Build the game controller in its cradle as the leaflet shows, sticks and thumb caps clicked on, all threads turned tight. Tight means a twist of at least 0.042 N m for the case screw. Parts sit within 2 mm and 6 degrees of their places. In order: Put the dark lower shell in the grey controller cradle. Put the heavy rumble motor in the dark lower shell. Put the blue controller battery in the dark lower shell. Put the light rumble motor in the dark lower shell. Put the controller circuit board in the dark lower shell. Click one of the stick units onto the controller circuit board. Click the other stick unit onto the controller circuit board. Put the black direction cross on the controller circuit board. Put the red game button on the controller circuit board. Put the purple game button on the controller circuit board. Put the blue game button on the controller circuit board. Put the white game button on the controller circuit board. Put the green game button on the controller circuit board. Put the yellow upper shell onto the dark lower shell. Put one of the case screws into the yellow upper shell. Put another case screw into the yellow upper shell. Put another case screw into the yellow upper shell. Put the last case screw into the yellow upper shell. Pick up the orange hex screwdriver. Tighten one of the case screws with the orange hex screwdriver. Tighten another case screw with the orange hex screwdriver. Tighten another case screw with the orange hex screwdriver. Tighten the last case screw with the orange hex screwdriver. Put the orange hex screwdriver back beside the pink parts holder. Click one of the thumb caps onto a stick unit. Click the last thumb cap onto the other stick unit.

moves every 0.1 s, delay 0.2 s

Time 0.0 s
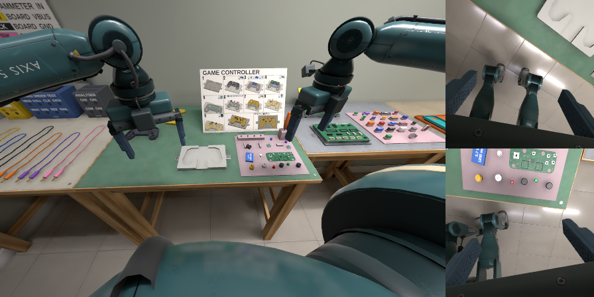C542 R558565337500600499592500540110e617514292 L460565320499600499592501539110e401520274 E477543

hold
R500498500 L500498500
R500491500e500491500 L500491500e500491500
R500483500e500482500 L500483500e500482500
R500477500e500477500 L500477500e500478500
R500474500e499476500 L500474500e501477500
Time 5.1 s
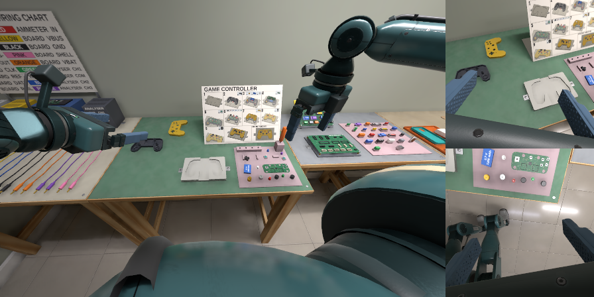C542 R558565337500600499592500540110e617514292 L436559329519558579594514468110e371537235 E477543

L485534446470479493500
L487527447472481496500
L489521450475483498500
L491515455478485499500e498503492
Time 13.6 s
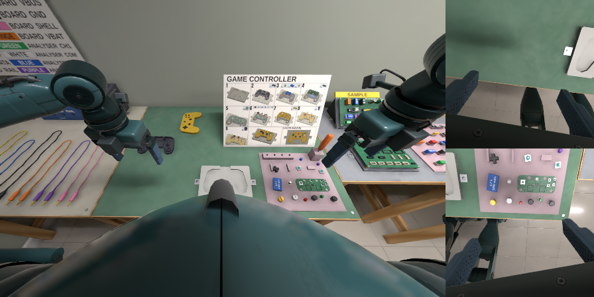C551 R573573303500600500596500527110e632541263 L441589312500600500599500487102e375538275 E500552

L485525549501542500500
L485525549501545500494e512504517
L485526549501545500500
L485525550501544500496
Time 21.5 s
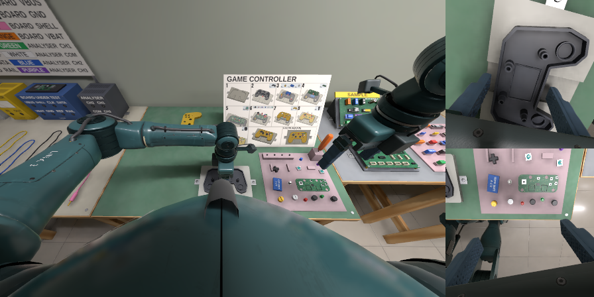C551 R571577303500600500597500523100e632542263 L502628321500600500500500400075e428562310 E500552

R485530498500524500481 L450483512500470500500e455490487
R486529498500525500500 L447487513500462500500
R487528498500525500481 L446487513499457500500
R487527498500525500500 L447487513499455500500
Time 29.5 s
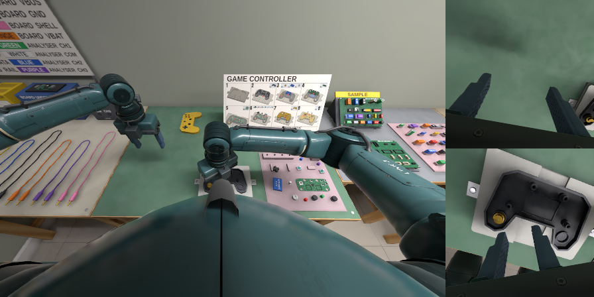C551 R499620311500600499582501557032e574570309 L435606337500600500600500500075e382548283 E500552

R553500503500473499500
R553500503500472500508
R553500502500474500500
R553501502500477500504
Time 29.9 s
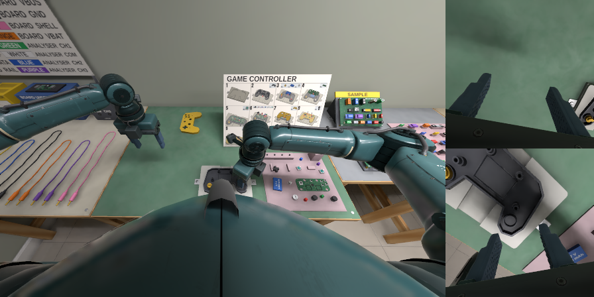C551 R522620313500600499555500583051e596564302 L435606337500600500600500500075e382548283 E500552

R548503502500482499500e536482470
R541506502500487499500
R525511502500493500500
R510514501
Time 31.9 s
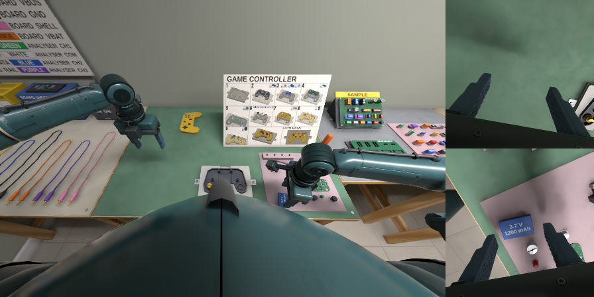C551 R553625301501600500516500599062e623556278 L435606337500600500600500500075e382548283 E500552

R500503498500500500494
R501506496
R501507496
R500507498
R500510500
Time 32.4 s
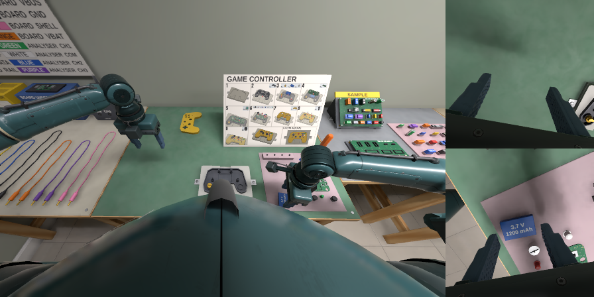C551 R553627300500600500516500599056e623557277 L435606337500600500600500500075e382548283 E500552

R500513500
R500512500
R500509500
hold
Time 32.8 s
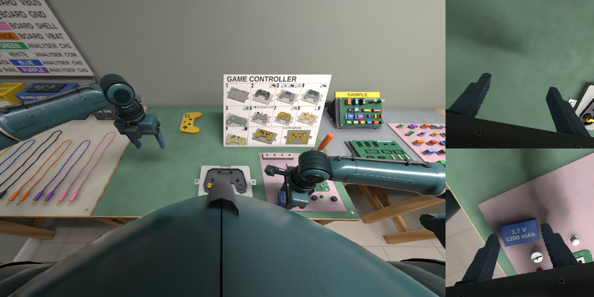C551 R553632299501600500516500599056e623558277 L435606337500600500600500500075e382548283 E500552

R500501500
R500500500500500500490
hold
hold
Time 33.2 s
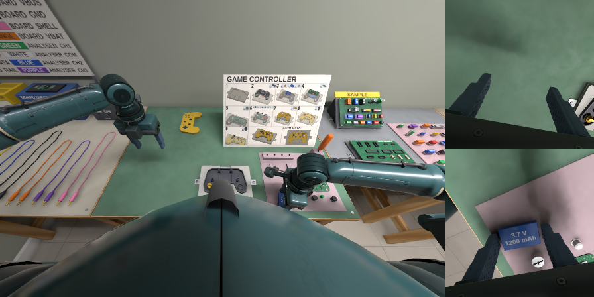C551 R553633299500600500516500599056e622559277 L435606337500600500600500500075e382548283 E500552

hold
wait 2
R499490501
R495480502500502500500
R480477508500510500500e488499520
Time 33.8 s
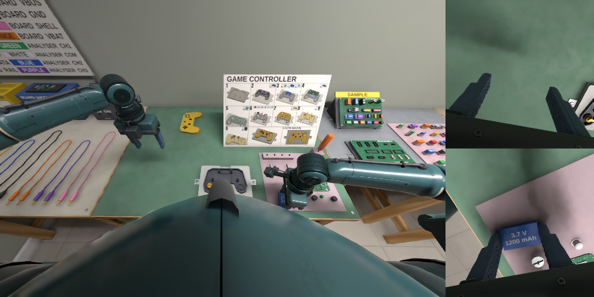C551 R553633299501600499516500599049e622559277 L435606337500600500600500500075e382548283 E500552

R465481515500520500500e475507534
R454486520500533500500e463514541
R449491521500543500500
R449493521500548500500
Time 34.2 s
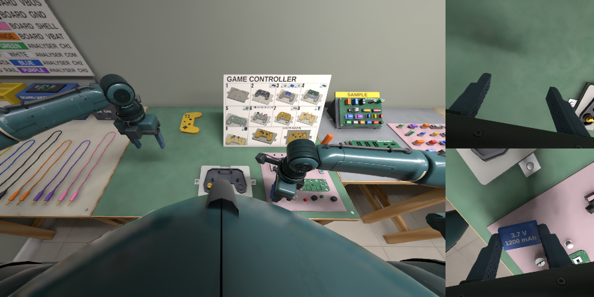C551 R540623305501600499545500589049e613561290 L435606337500600500600500500075e382548283 E500552

R450493520500550500500
R449493521501549500500
R448495521501545500500
R455504518501534501500e455510514
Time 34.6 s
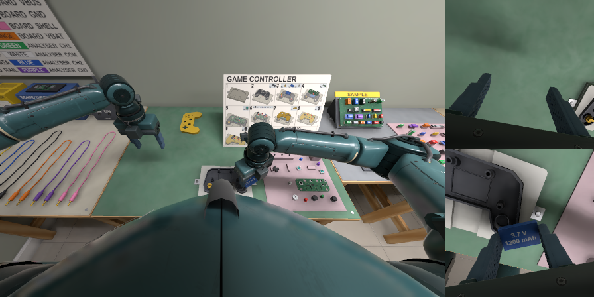C551 R520621313501600499589499545049e596568300 L435606337500600500600500500075e382548283 E500552

R466513514501521501500e466508508
R481519508500510501500 L500500500
R494519503
R500512501
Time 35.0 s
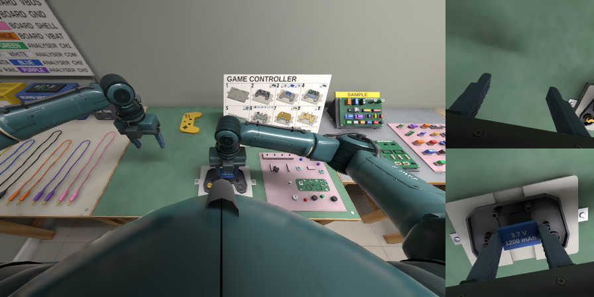C551 R502623320501600499600499502049e577573307 L435606337500600500600500500075e382548283 E500552

hold
R501501500
hold
hold
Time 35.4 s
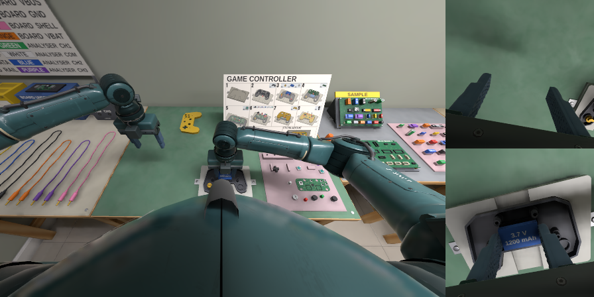C551 R502628320500600499600500501049e575575306 L435606337500600500600500500075e382548283 E500552

hold
R500503499
R500507499
R500507500
R499504500
R500503500
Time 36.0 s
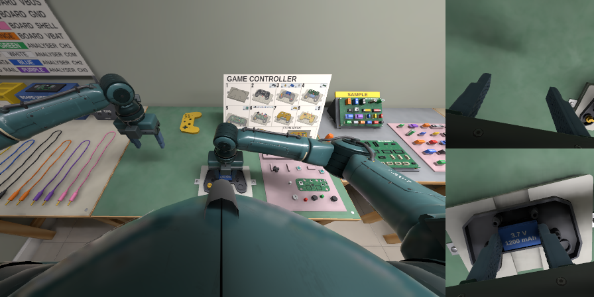C551 R502630320500600499600500501049e575576305 L435606337500600500600500501075e382548283 E500552

R500503500
hold
hold
hold
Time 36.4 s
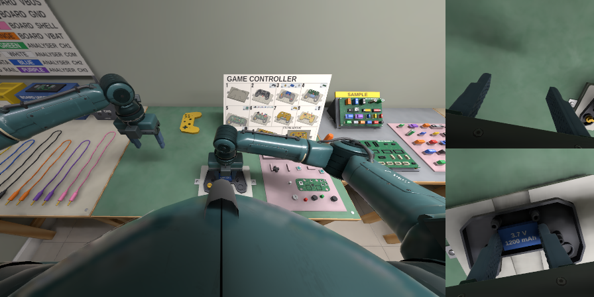C551 R502631320500600499600500501049e575576305 L435606337500600500600500501075e382548283 E500552

R500500500500500500506
hold
hold
hold
hold
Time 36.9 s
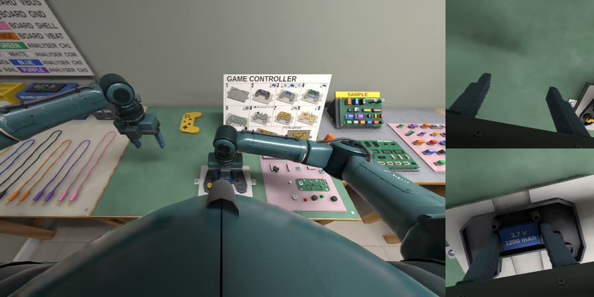C551 R502631320500600499600500501055e575576305 L435606337500600500600500501075e382548283 E500552

hold
R500491500
R503482499500501500500
R514476496500503500500
R526476492500506500494
R539484489500512500500
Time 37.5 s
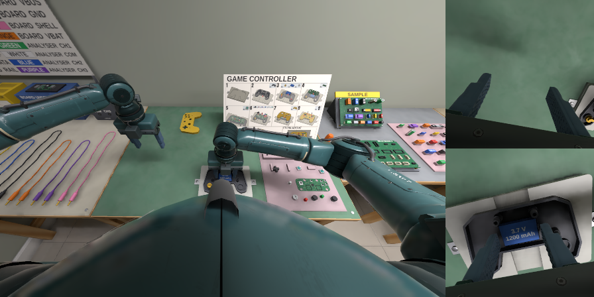C551 R502627320500600499600500501055e576575306 L435606337500600500600500500075e382548283 E500552

R548494485499518500492e546495480
R551499484499523500500
R551499484500525500493
R552499484500527499500
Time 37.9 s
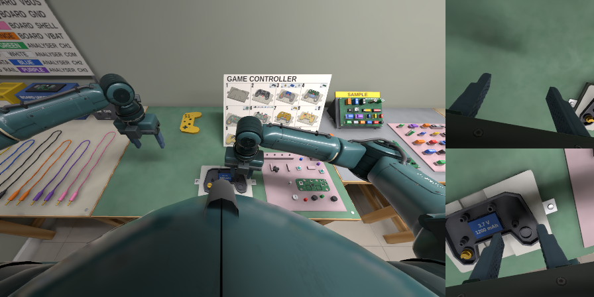C551 R518620315500600499599500483044e591573301 L435606337500600500600500500075e382548283 E500552

R552499484500527499495
R552499484500525500500
R551500484500522500500
R547502485500517499500
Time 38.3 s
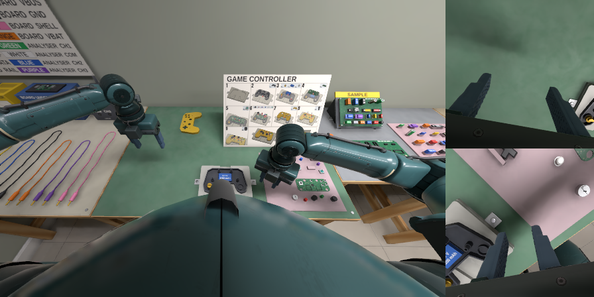C551 R544620307500600499581500442032e617567280 L435606337500600500600500500075e382548283 E500552

R540505488499512499500
R525510493499506500500
R511513497500502500497
R503509499
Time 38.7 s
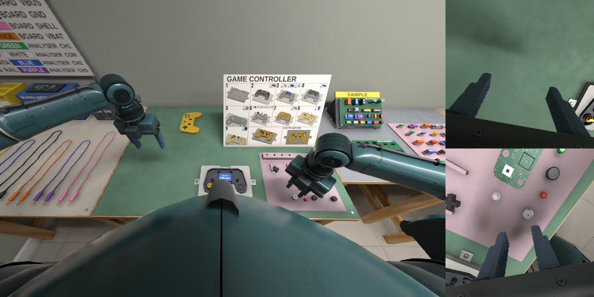C551 R561620302500600499566499425032e627559267 L435606337500600500600500500075e381548283 E500552

hold
hold
R500500500
hold
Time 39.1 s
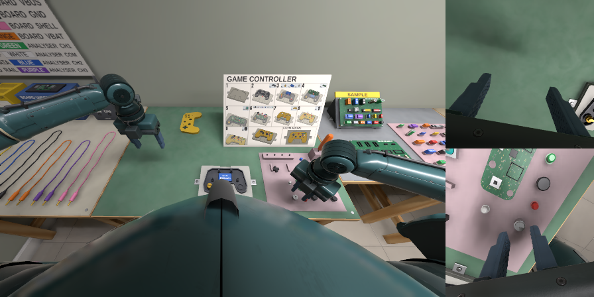C551 R564624302500600499565499424029e629559264 L435606337500600500600500501075e382548283 E500552

hold
R500506501500500500495
R500512501
R500514500
R500514500
R500512500
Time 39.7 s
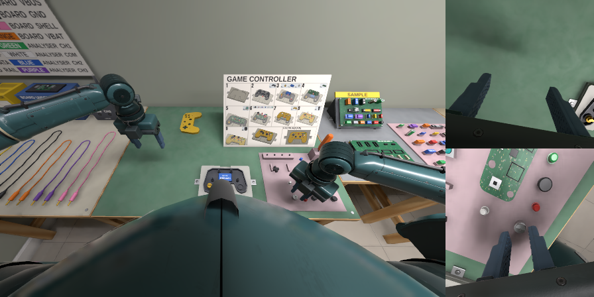C551 R564627302500600499565499424024e628560264 L435606337500600500600500500075e382548283 E500552

R500509500
hold
R500501500
R500500500500500500490
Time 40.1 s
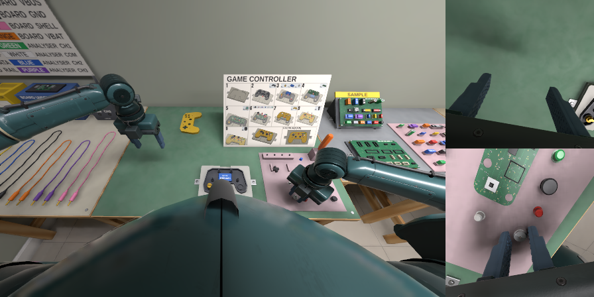C551 R564632302500600499565499424024e627562264 L435606337500600500600500500075e382548283 E500552

Re501496502
hold
hold
R500500500
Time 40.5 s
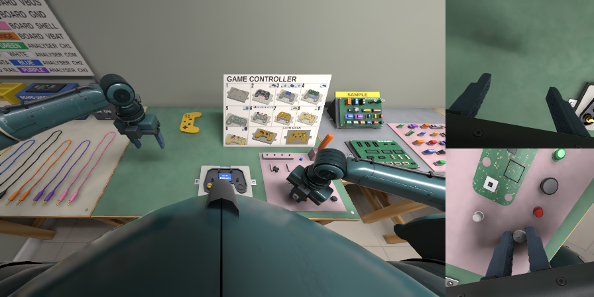C551 R564632302500600499565499424017e627561265 L435606337500600500600500500075e382548283 E500552

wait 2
R499491500
R495481501500498500500
R483479503500490500500
R468483507500480500500
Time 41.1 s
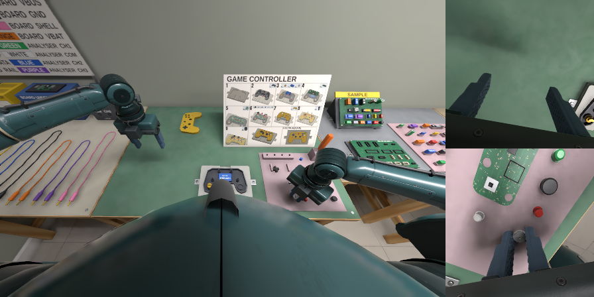C551 R564629302500600499565499424017e628560265 L435606337500600500600500500075e381548283 E500552

R459489509500468500500
R455495509500458501500
R455498509500453501500
R457498508500453500500e467509537
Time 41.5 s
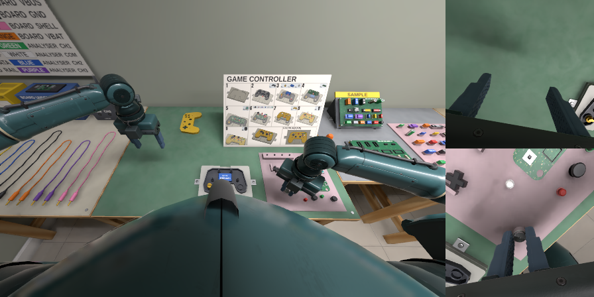C551 R552623304500600499584500446017e621565275 L435606337500600500600500501075e382548283 E500552

R457498508501453500500e465504536
R456498509501454501500
R457500508500462501500
R461503507500471500500
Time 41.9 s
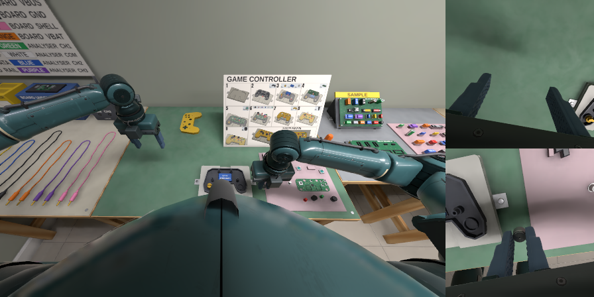C551 R533622307500600499599500515017e606570291 L435606337500600500600500500075e382548283 E500552

R475509505501484500500
R489513502
R497510500500500501500
hold
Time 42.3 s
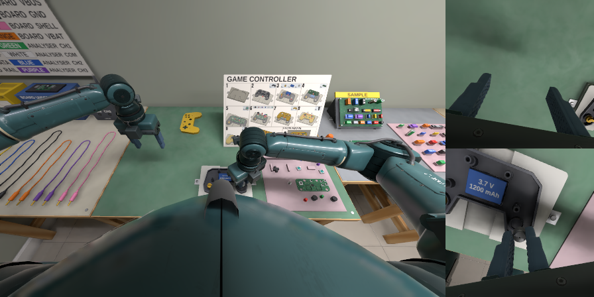C551 R517624310500600499583500556017e592572301 L435606337500600500600500500075e382548283 E500552

hold
R501500500500500500500
hold
R500500500
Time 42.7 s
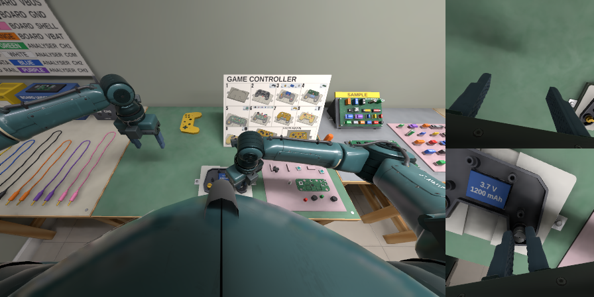C551 R516627310499600500583501556017e591573301 L435606337500600500600500500075e382548283 E500552

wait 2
R500502500
R500504500500500499500
R500505499
R500504500
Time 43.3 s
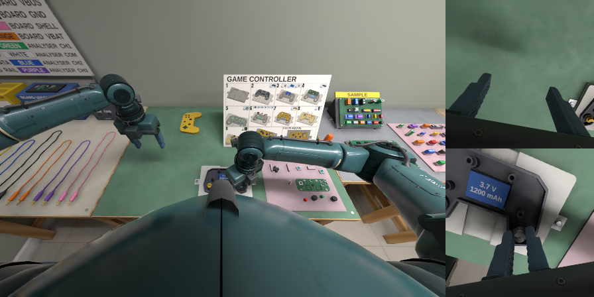C551 R516627310499600500583501556017e591573300 L435606337500600500600500501075e382548283 E500552

R500504500
R500504500
hold
hold
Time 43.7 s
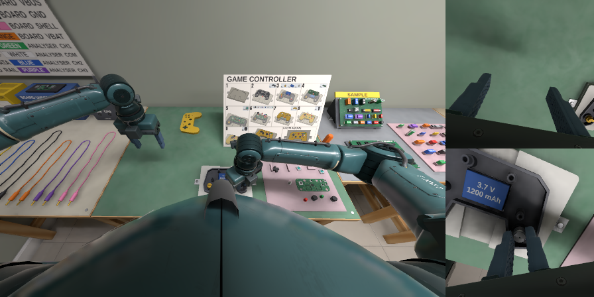C551 R516629310500600499583500556017e590574300 L435606337500600500600500501075e382548283 E500552

R500500500
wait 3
R500501500
hold
R500501500500500500510
R500501500500500500506
hold
hold
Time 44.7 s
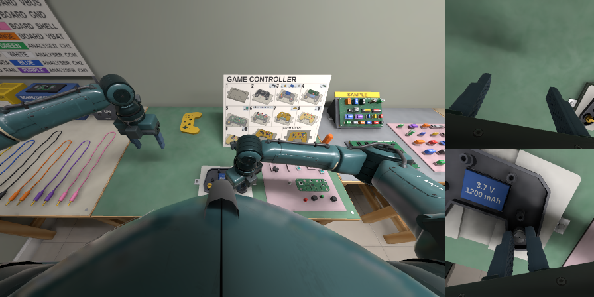C551 R516630310500600500583500556017e590574300 L435606337500600500600500500075e382548283 E500552

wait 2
R500491499
R503482500500499500503
R518480502500496500500
R534483502500491500507
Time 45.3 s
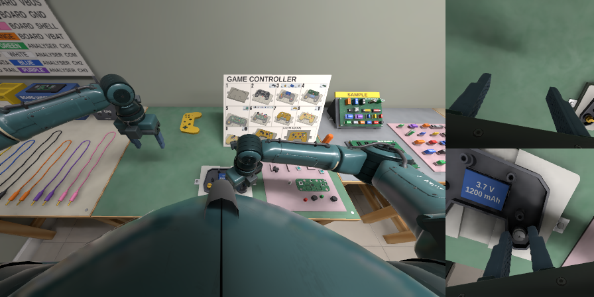C551 R516627310500600500582500557023e591573301 L435606337500600500600500500075e382548283 E500552

R547490502500485500500
R553497502500479500510
R556500503500475500500
R556500503500472499510
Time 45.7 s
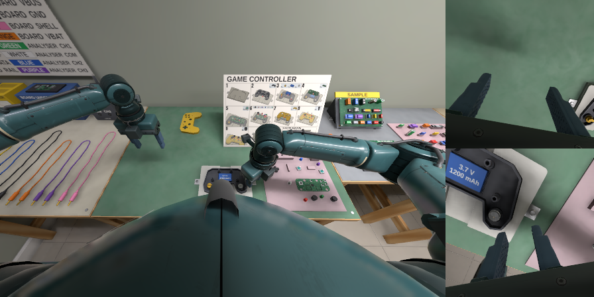C551 R529621311500600500574500567033e603567296 L435606337500600500600500500075e382548283 E500552

R556500503499471499500
R556501503499471499508
R556501503500472500500
R555501503500475500504
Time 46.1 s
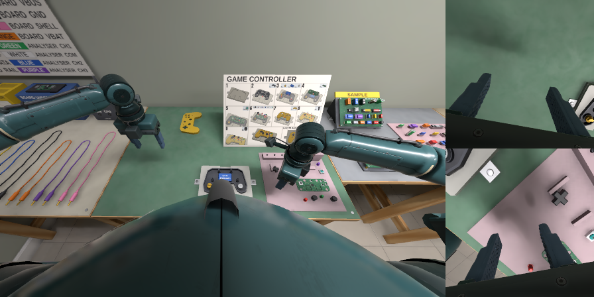C551 R554621313500600499542501591051e621558281 L435606337500600500600500500075e382548283 E500552

R551502502500480499500
R544505502500485499500
R529510502500492500500
R512514501
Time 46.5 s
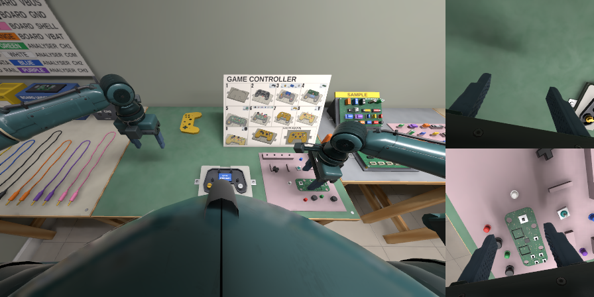C551 R577622314500600499506501600063e631549265 L435606337500600500600500501075e381548283 E500552

R503510500
R500504500
hold
hold
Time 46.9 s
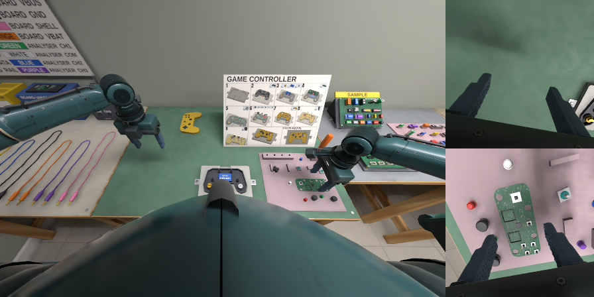C551 R585626315500600499499501600063e632548261 L435606337500600500600500501075e382548283 E500552

hold
R499505500500500500494
R499511500
R500515500
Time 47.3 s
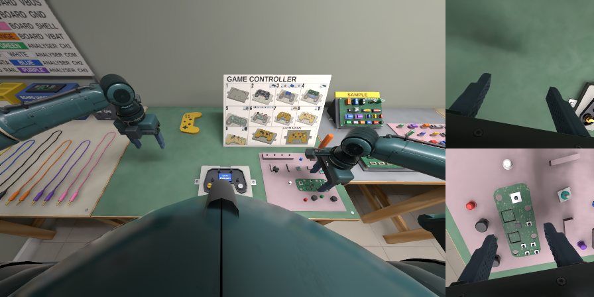C551 R585627315500600499499501600063e632548261 L435606337500600500600500500075e382548283 E500552

R500514500e498502505
R500512500
R500509500
R500506499
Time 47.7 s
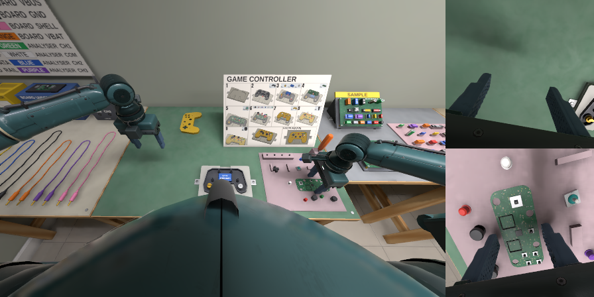C551 R585633315500600499499501600057e631550263 L435606337500600500600500500075e382548283 E500552

hold
hold
R500501500500500500490
hold
hold
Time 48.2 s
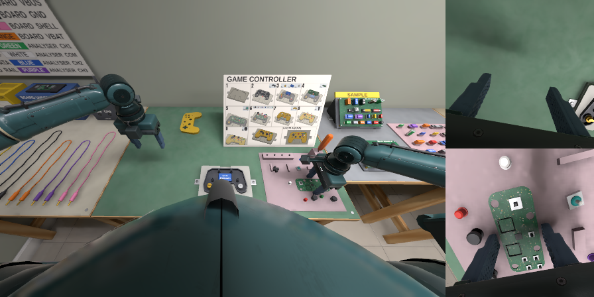C551 R585634315500600499499501600057e631550263 L435606337500600500600500500075e382548283 E500552

hold
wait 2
R499492500
R495482501
R480479502
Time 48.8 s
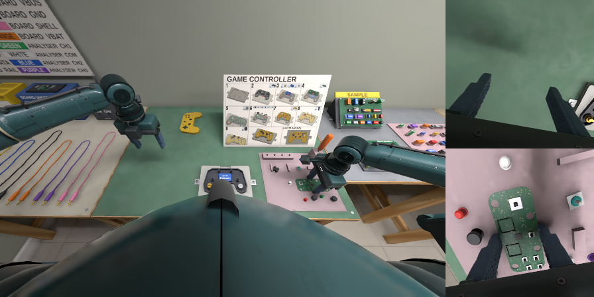C551 R585634315500600499499501600050e631550263 L435606337500600500600500500075e382548283 E500552

R464481504
R452488505
R446493505
R443496505e474516542
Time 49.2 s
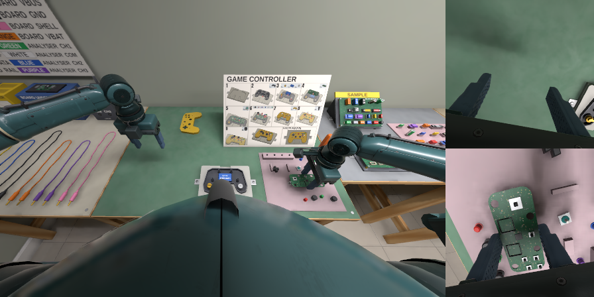C551 R574626316500600499499501600050e630551267 L435606337500600500600500501075e382548283 E500552

R443496506e470516542
R444496506e466516540
R444497505e462515538
R444497505e458512536
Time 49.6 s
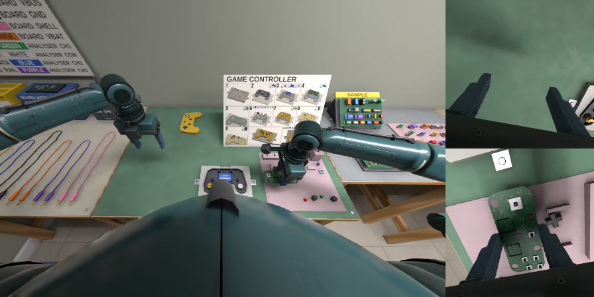C551 R549624318500600499499501600050e618558284 L435606337500600500600500500075e382548283 E500552

R443496505e455511533
R444496505e453509530
R445497505
R448498505
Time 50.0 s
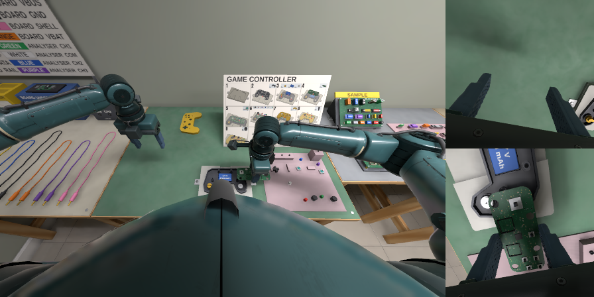C551 R524622320500600499499501600050e600564300 L435606337500600500600500500075e382548283 E500552

R453501504
R470508503501501501500
R488513501
R498510500500500501500
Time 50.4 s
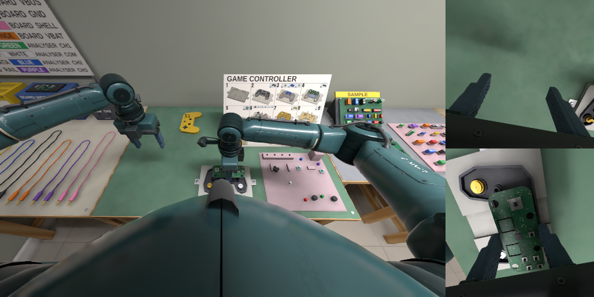C551 R503622321501600499499501600050e579567309 L435606337500600500600500501075e382548283 E500552

hold
hold
R500500500
hold
hold
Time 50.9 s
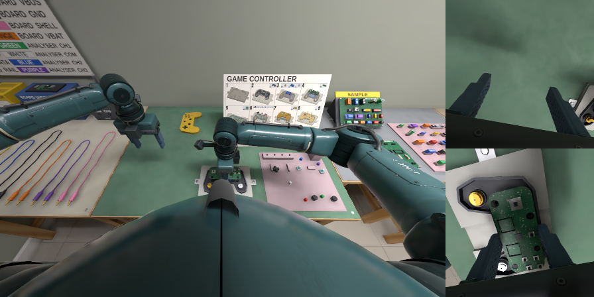C551 R501625321500600499500501600050e576569309 L435606337500600500600500500075e382548283 E500552

R500501500
R501502500500500499500
R501503500
R500504500
R500505500
R500504500
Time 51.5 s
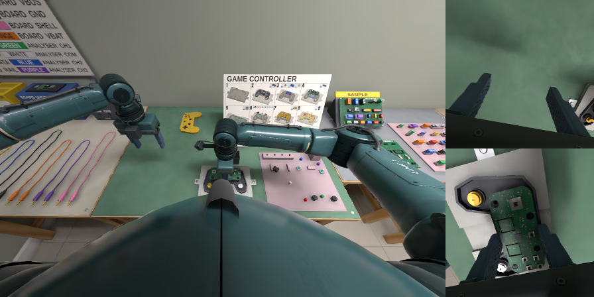C551 R502626321501600500500500600050e575569309 L435606337500600500600500501075e382548283 E500552

hold
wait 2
R500501500
R500503500
R500504500
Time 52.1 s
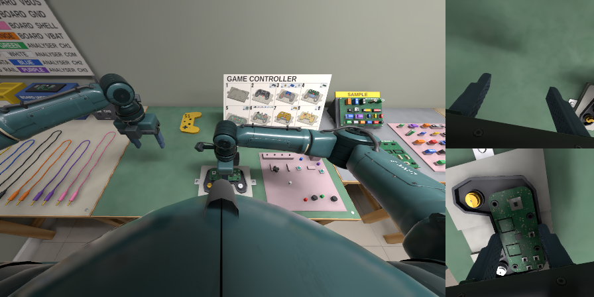C551 R502628321500600499500501600050e575570309 L435606337500600500600500501075e382548283 E500552

R500503500
hold
R500500500500500500507
hold
